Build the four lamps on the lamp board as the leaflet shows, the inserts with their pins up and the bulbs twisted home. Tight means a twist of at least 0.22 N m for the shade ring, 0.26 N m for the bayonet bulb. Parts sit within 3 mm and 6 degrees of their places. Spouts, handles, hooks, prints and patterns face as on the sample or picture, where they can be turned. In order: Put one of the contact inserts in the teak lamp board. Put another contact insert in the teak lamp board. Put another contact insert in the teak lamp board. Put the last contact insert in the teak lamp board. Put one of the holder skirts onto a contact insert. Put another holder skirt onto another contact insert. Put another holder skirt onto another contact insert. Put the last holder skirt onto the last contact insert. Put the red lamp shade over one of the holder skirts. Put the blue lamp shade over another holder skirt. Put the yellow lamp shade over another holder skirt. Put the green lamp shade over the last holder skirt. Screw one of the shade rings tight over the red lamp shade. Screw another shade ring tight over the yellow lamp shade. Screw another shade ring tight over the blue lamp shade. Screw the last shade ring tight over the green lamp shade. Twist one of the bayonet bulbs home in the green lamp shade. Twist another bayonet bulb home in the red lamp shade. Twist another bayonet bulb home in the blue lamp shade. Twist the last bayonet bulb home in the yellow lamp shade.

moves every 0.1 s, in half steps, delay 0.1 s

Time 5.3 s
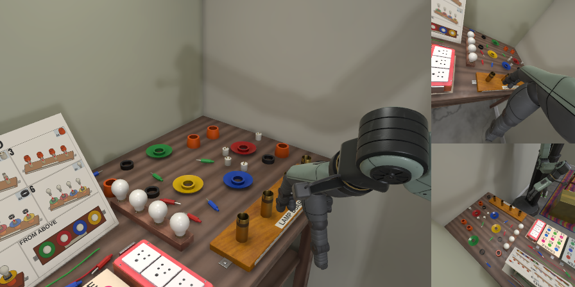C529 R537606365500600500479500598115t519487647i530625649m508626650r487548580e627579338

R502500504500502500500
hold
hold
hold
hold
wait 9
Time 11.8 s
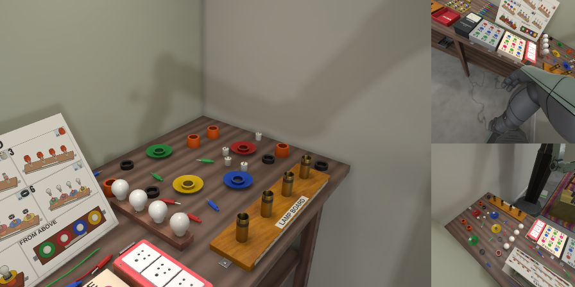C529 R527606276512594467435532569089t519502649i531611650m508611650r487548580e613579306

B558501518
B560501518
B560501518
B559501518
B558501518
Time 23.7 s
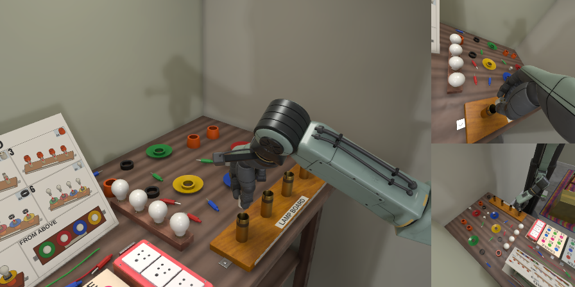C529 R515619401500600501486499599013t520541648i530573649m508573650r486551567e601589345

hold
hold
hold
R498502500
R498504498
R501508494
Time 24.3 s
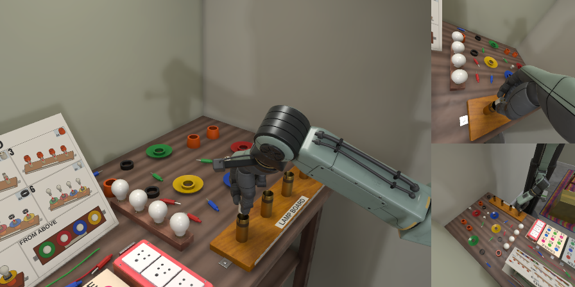C529 R515621401500600500485500599013t520541648i530573649m508573650r486551567e602589345

R502510496
R500510498
R500510500
R500510500
R500510500
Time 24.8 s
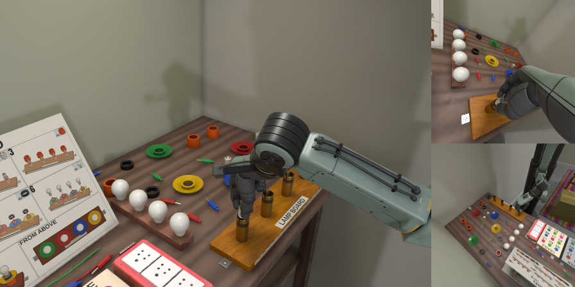C529 R515623400500600500485500599013t520541648i530573649m508573650r486551567e603589345

R500510500
R500510500
R500510500
hold
Rt500511497m499494498r500501500
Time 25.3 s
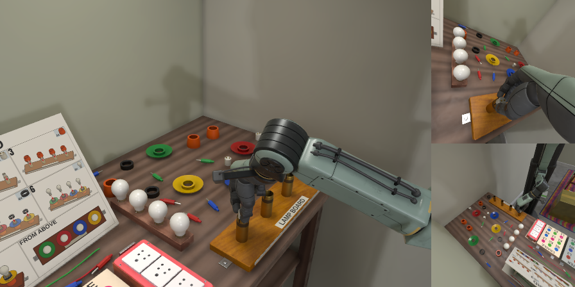C529 R515626400500600500485500599013t520541649i530573649m508572649r486551567e603589345

hold
hold
R500500500500500500500
hold
hold
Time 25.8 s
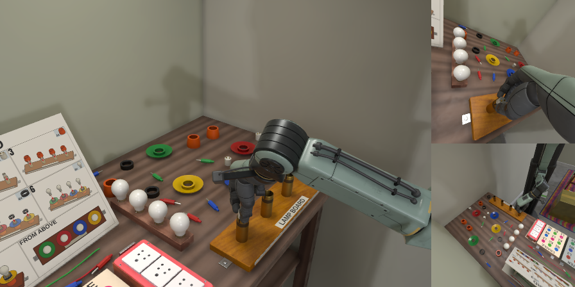C529 R515626400500600501485499599013t520541649i530573649m507572649r486552567e603589345

hold
Rt499510497i500496499m500495498
Rt500505499i500498500m500498500
R502502500t501500500i499500500m500501500
R502504500t500499500i500501500
Rm500501500
R502502500498502498500t500500499i500501500m500502501
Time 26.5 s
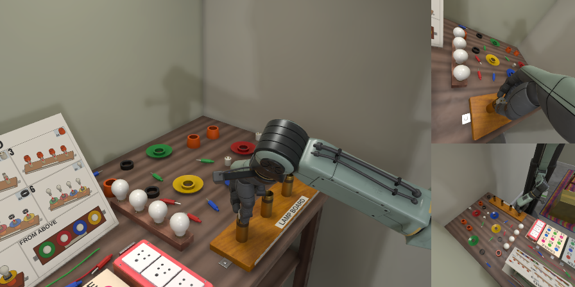C529 R515626400500600501485499599015t520539649i530574650m507573649r486552567e603589345

Rt500499500i500502500m500503501
R500502500500500500500t500494500i500506500m500507501r500499502
Rt499493500m500509501r500498506
Rt499495500i500503500m501510502r500499506
Rt500499500m501502500r500499507
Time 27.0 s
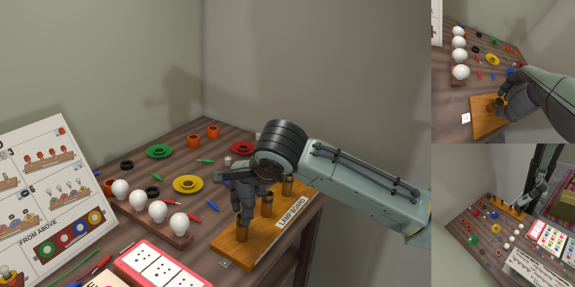C529 R515626400500600500486500599028t520533649i531579650m508581650r487550571e603589345

Rm500498500r500499506
Rm500497500r500498505
hold
hold
R498474514t500497500i500503500m500502500
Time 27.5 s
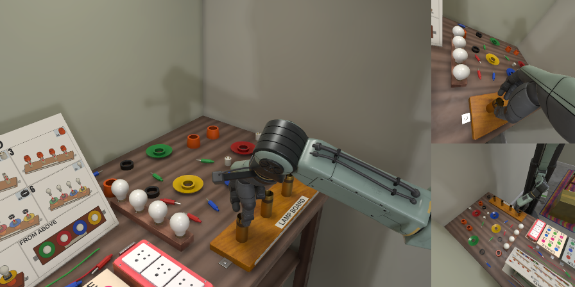C529 R515626400500600500486500599028t520533649i531579650m508580650r487548579e603589345

R499454532
R497468562t500498500m500502500
R496494592
R494510606
R494516606
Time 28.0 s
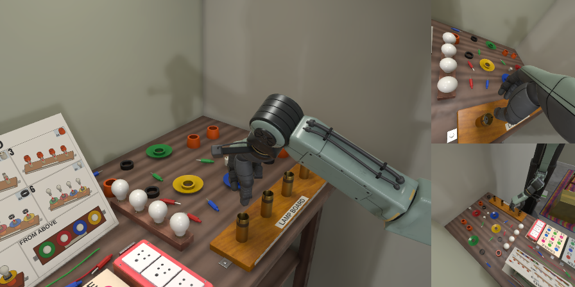C529 R514620416500600499486501599033t519530649i531582650m508582650r487548579e593590348

R494518606
R494518606502500500500
R494518606
R494518606
R496520606
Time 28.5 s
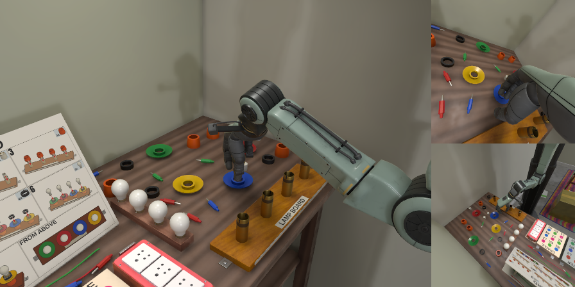C529 R513625446500600499486501599033t519530649i531582650m508582650r487548579e580588360

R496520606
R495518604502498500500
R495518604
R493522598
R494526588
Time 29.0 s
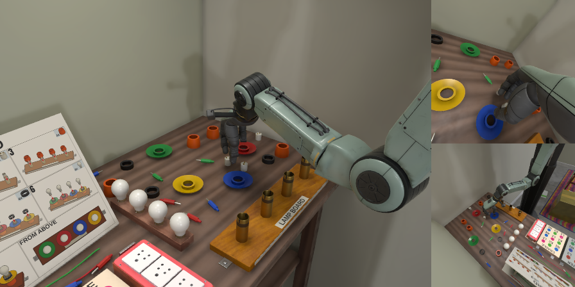C529 R512630475501600499485501599033t519530649i531582650m508582650r487548579e570583379

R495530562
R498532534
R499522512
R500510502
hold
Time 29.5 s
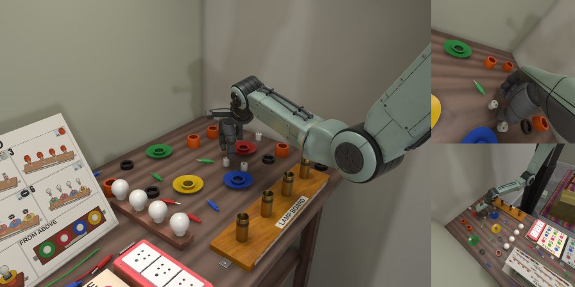C529 R511637487500600499485501599033t519530649i531582650m508582650r487548579e567579386

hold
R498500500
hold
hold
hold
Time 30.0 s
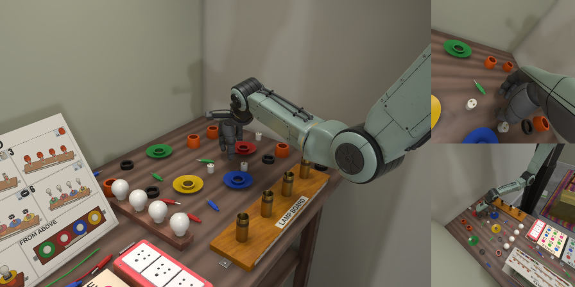C529 R511637487500600500485500599033t519530649i531582650m508582650r487548579e567579386

R498488498500486500500
R494478495500472500500
R489484491500468500500
R481496486500466502500
R478502483500466502500
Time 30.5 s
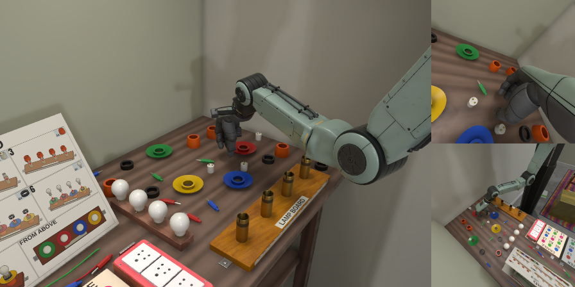C529 R509634485500600500465500594033t519530649i531582650m508582650r487548579e569580385

R478504483500468500500
R478506483500468500500
R480508484500468500500
R481510486500468502500
R479508486500470502500
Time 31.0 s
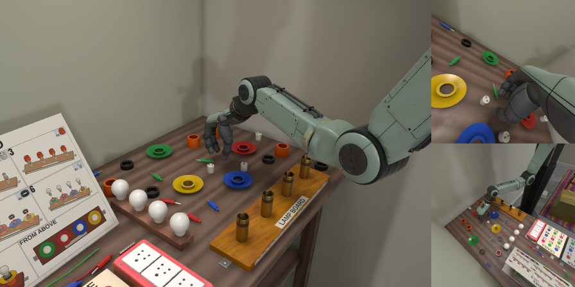C529 R503636481501600500437500578033t519530649i531582650m508582650r487548579e569580386

R483506488500476500500
R487504491498482500500
R494502495
hold
R500500498500498500500
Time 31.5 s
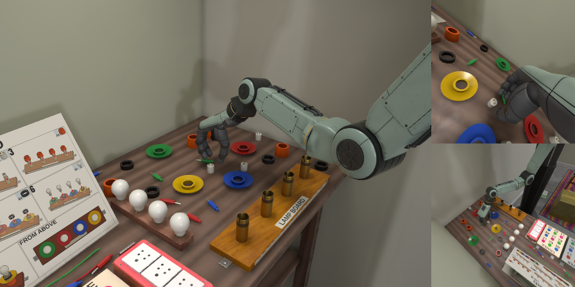C529 R500637479500600500425500566033t519530649i531582650m508582650r487548579e569579388

hold
hold
R494504497500512502500
R491508493500522502500
R491514491500522500500
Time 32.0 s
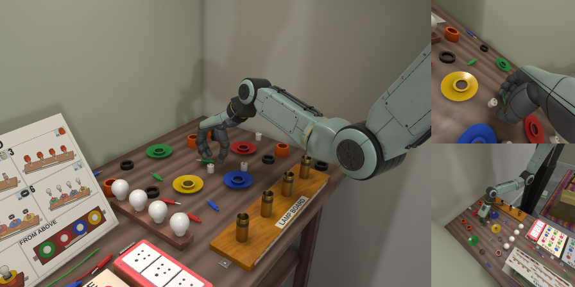C529 R499638478500600500429500570033t519530649i531582650m508582650r487548579e568580386

R493518493500520498500
R497524494500512498500
R500522498
R500514500
hold
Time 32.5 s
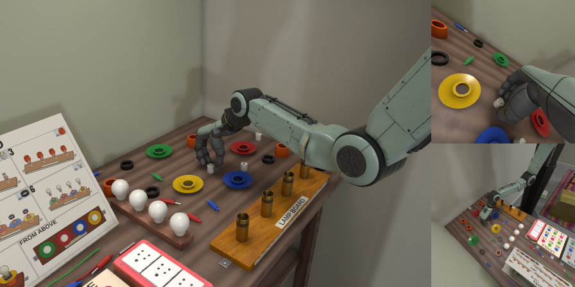C529 R498643477500600500437501578033t519530649i531582650m508582650r487548579e567580385

hold
hold
R500500500
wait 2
R500502500t500503500i500499500m500498500
R500504500t500506500i500496500m500495500
Rt500506500m500495500
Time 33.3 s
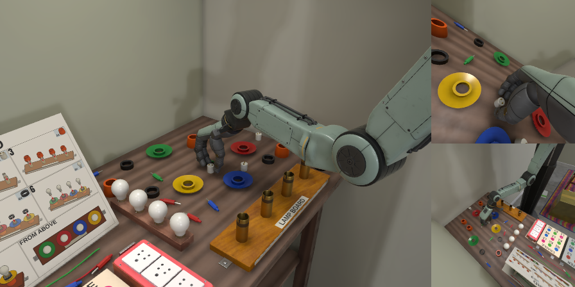C529 R498644477500600500437500578031t520532649i531582650m508581650r487548579e567580385

Rt500505500i500496500m500495500
Rt500504500i500496500m500495500
Rt500504500i500496500m500495500
Rt500505500i500496500m500495500
Rt500502500i500496500m500498500
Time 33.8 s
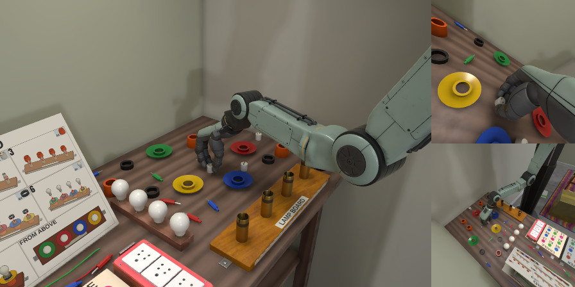C529 R498644477500600500437500578016t520539649i531575650m508573650r487548579e567580385

Rt500500499i500495500m500500499
Rt500506498i500499499m500497498
Rt501511497i499498499m500495498r500501497
Rr500500496
R500496496500498500500i499497499
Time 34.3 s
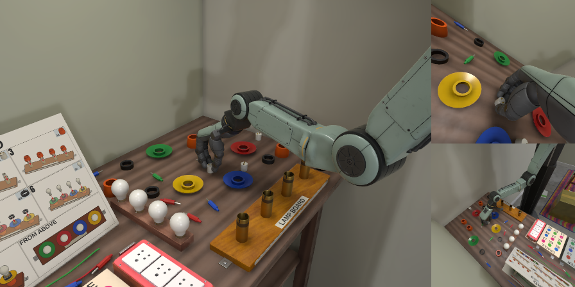C529 R498644477500600500437500578013t520540649i531574650m508572650r486549577e567580385

R510476483500488500500i499496499m499495498r500500497
R520456468500476500500r500500497
R532454449500468502500m500494498r500500497
R541460436500464502500t501511497i500495498m500494498r500501497
R546466429498462500500t501512496i500494498r500501497
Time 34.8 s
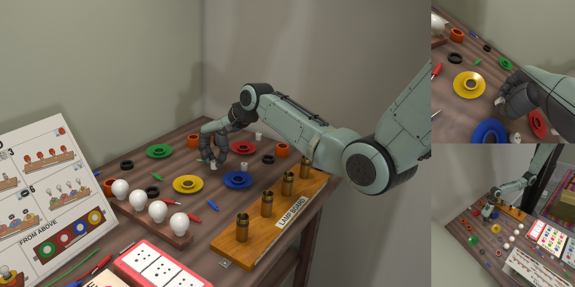C529 R503636468500600501423499564013t520541649i530574650m508572650r487548572e575584377

R546468427498462498500t501513496m500493497r500501497
R546470427498462500500r500501497
R546470427498462500500
R546470427498462498500m499493497r500502499
R546470427498462498500
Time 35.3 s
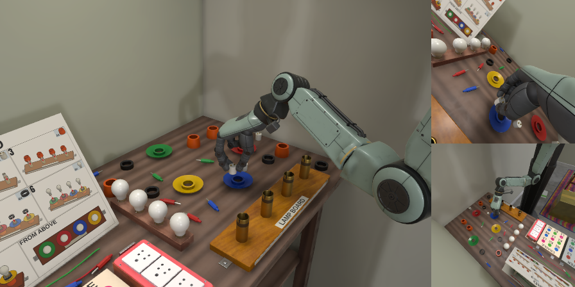C529 R515627448500600501406499533012t520541648i531573650m509572650r486550568e583588365

R548470427496462500500
R546470429496462500500
R546474429498462498500
R544480430498464498500
R532498449496470500500
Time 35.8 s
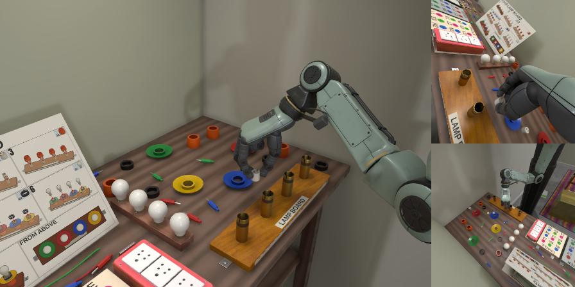C529 R528619428500600501400500498012t520541648i531573650m508572650r486552568e589589356

R520514468496478500500
R510514485498488498500
Rt500508498i499497499m500495498r500500499
R500502500
hold
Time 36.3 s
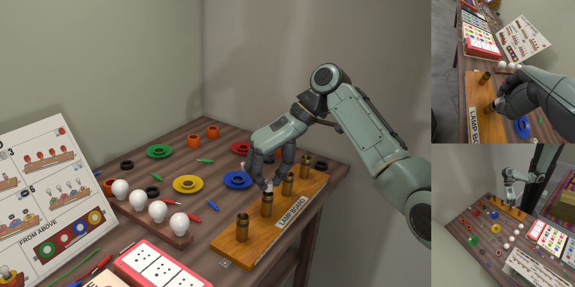C529 R532620421500600500401500484013t520541649i531574650m508572650r486552567e589590355

hold
R502500500
R502504500
R504508500
R504510500t501510498i499496499m500494498
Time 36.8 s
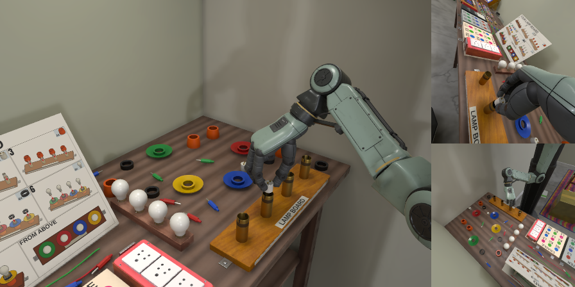C529 R533621421500600500401500484013t520540649i531574650m508572650r486552567e589590354

R500510500
R500508500t501510497
R500508500i499495499
R500510500t500510497m499494497
R500510498
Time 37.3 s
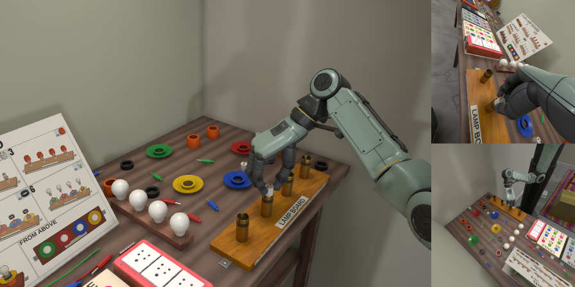C529 R533624422500600500401500484013t520541649i531574650m508572650r486552567e590590354

R500510498
R500508500
R500504500
Rt501512496i499495498m500494498
hold
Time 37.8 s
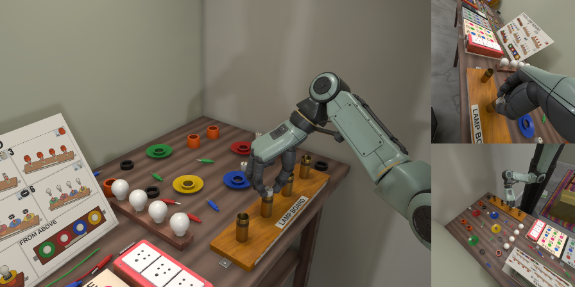C529 R533625421500600500401500484013t520540649i530573650m508571649r486552567e590590353

hold
R500500500
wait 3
R500500500
hold
hold
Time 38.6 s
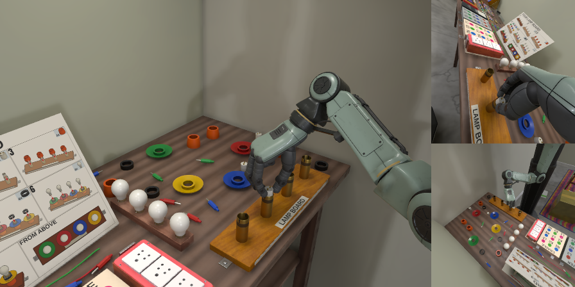C529 R533625421500600500401500484013t520541648i530573650m508571649r486552567e590590353

hold
Rt500509498i500496499m500495498
R500502500t500502500i500499500m500499500
Rt500499500i500501500m500501500
hold
R500504500t500500499i500501500m500502500
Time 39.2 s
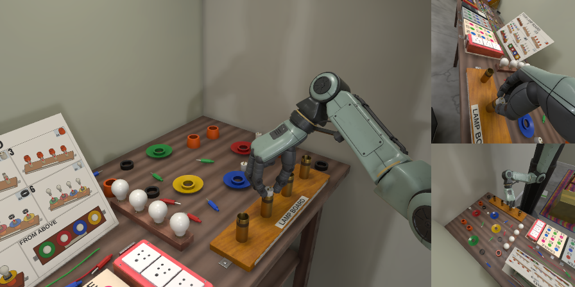C529 R533625421500600500401500484016t520538649i531574650m508572649r486552567e590590353

Rt500500499i500502500
Rt500497500i500504500m500505501
Rt500494500i500505500m500509501r500498504
Rm500510501r500498506
Rt500497500i500501500m500510502r500499506
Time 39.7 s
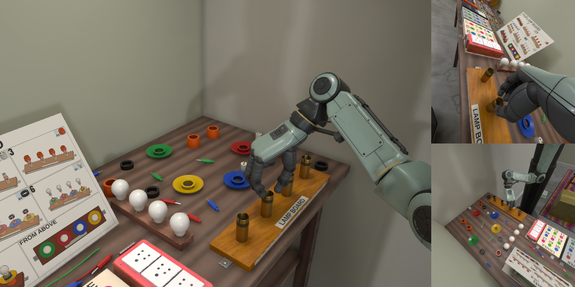C529 R533626421500600500401500484027t520533648i531580650m508579649r487550571e590590353

R500500500m500502500r500499507
Rm500498500r500499506
Rr500499505
hold
hold
